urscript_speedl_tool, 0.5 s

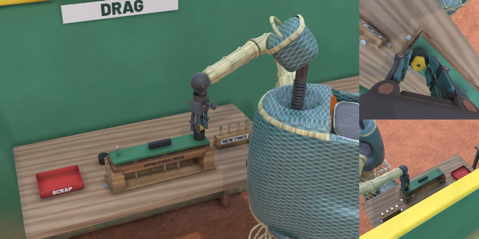R 88 1137 1864, 0 100 0, -68 0 -73, 44. Camera 2116, 0 51 86, 100 0 0

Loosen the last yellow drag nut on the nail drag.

speedl(in_tool([0.000, 0.000, 0.000, 0.01, 0.00, 1.90]), a=5)
rq_move(156)
